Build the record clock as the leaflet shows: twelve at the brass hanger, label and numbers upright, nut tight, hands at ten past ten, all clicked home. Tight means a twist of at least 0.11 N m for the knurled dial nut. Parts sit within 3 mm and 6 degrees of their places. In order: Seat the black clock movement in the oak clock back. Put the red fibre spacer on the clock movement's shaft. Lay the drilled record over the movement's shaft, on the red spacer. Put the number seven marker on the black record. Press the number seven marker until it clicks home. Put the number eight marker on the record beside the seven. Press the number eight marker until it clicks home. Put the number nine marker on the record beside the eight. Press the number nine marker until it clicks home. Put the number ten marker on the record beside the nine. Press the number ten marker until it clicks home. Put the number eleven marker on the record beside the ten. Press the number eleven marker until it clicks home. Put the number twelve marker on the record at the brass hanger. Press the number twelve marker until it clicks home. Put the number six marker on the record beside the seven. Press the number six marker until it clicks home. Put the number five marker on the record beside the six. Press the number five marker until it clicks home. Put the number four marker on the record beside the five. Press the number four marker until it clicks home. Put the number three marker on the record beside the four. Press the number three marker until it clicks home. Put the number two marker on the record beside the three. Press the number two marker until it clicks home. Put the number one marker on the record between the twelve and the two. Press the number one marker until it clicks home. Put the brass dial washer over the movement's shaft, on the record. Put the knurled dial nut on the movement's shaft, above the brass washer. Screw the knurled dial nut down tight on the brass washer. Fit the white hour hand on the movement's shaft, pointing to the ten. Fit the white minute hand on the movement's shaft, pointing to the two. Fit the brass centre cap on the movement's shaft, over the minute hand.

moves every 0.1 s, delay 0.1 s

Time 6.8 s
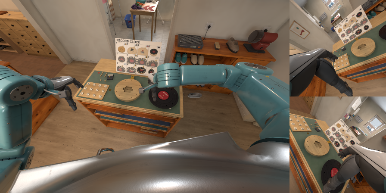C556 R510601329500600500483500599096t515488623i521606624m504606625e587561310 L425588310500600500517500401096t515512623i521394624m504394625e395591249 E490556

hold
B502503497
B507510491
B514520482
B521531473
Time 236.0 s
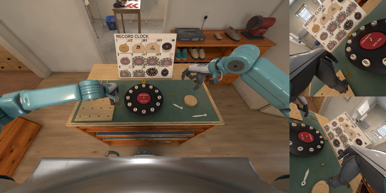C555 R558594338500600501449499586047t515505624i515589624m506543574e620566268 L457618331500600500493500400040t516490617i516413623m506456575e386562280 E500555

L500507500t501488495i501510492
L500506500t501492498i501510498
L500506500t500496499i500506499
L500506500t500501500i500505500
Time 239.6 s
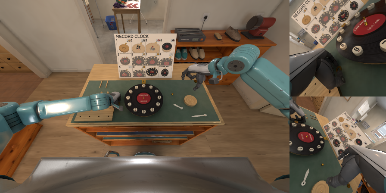C555 R558594338500600501449500586047t515505624i515589624m506543574e620566268 L457637331500600500493500400008t518470606i518438607m506457574e389570278 E500555

Lt500497499i500503499m500500497
Lm500500497
Li501504499m500500497
Lm500500497
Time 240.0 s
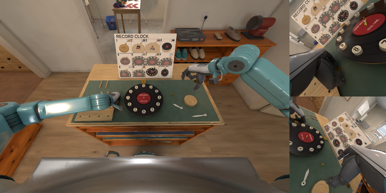C555 R558594338500600501449499586047t515505624i515589624m506543574e620566268 L457637331500600500493500400008t518470606i518437607m506457570e389570278 E500555

L500499500
L500497500m500500497
L500493500
L500489500
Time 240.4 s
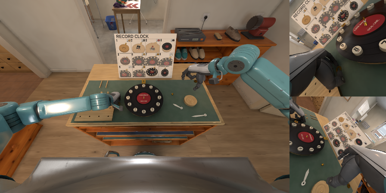C555 R558594338500600501449500586047t515505624i515589624m506543574e620566268 L457636331500600500493500400008t518470606i518437608m506457566e389570278 E500555

L500482500m500499499
L500473501
L508468502500501500500
L523469504500503500500
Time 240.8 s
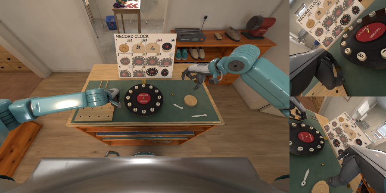C555 R558594338500600501449499586047t515505624i515589624m506543574e620566268 L457627331500600500493500400008t518470607i518437608m506456565e388567278 E500555

L538476507500505500500e524496526
L546485508500506500500
L550492508500506500500
L551495508500506500500
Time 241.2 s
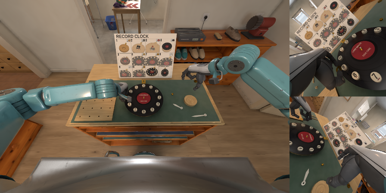C555 R558594338500600501449500586047t515505624i515589624m506543574e620566268 L473618333500600500486500401008t518470607i518437608m506456565e396566287 E500555

L549498508500506500500e541503522
L546501508500506500500e539502518
L536505506501504500500e532503511
L524509504501503500500
